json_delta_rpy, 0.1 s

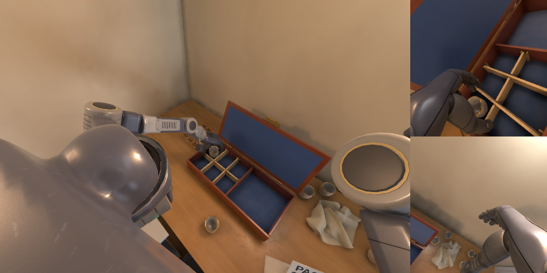R 558 -80 1441, 0 0 -100, 100 0 0, 96, tips 15 -12 123, 21 106 124, 4 106 125, -13 107 122, -28 104 102. L 468 386 897, 0 0 -100, -87 49 0, 67, tips 15 -6 125, 24 -88 126, 6 -88 126, -10 -41 66, -21 -39 60. Base. Head 45 47. Camera 90 59 1560, 48 48 -74, 71 -70 0

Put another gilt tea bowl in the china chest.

{"left": {"position": {"x": -16.5, "y": -10.8, "z": 2.1}, "rotation": {"roll": -0.2, "pitch": 0.1, "yaw": -3.4}, "grip": 0.75}}
